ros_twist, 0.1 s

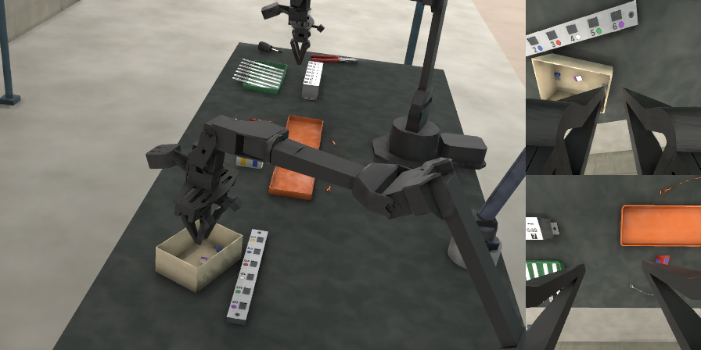R 387 -627 1007, -1 0 -100, 2 100 0, 66. L 545 215 950, 10 -5 -99, 37 93 -1, 20. Camera 450 1139 1579, 0 -88 -48, -99 -5 9

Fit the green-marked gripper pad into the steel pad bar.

right_twist: {linear: {x: 0.000, y: 0.000, z: 0.000}, angular: {x: 0.00, y: 0.00, z: 0.00}}
right_gripper: {position: 0.066}
left_twist: {linear: {x: 0.074, y: -0.046, z: -0.095}, angular: {x: -0.02, y: -0.16, z: -0.43}}
left_gripper: {position: 0.020}
